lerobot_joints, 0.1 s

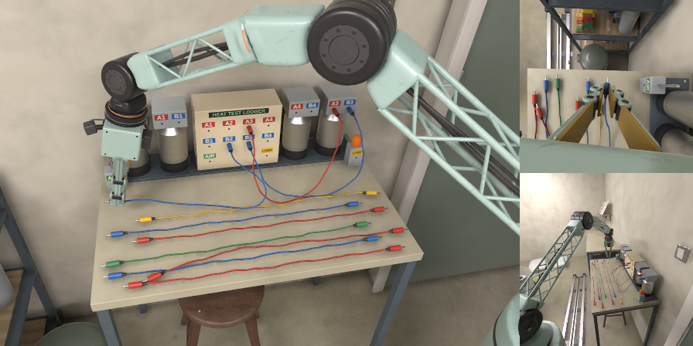R joints 35 52 64 8 52 -33, 911 -573 86, 23 -2 -97, -12 -99 -1, 12. Torso joints 15. Base. Camera 772 299 847, -20 -75 -63, -97 22 4
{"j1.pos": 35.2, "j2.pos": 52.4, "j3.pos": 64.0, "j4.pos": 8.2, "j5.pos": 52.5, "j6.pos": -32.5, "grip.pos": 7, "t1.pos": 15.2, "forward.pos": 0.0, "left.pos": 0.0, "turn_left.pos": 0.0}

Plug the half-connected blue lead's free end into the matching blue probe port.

{"j1.pos": 34.7, "j2.pos": 50.9, "j3.pos": 64.8, "j4.pos": 5.0, "j5.pos": 52.1, "j6.pos": -20.9, "grip.pos": 0, "t1.pos": 15.2, "forward.pos": 0.1, "left.pos": -0.1, "turn_left.pos": 0.0}
